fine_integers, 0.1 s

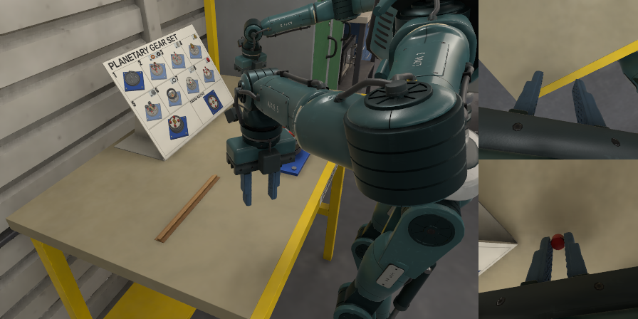R 599 -318 44, 14 -7 -99, -45 -89 0, 17. L 272 341 131, 2 2 -100, -69 -73 -3, 40. Base. Camera 58 828 563, 39 -74 -55, -90 -44 -4
59917,-31802,4368,30171,-7142,2367,1704,27176,34078,13066,-28934,11487,-197,4001,0,0,0

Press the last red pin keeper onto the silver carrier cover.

57151,-27609,5427,29784,-8504,2192,818,27179,34098,13082,-28927,11482,-193,4001,-10,-2,0
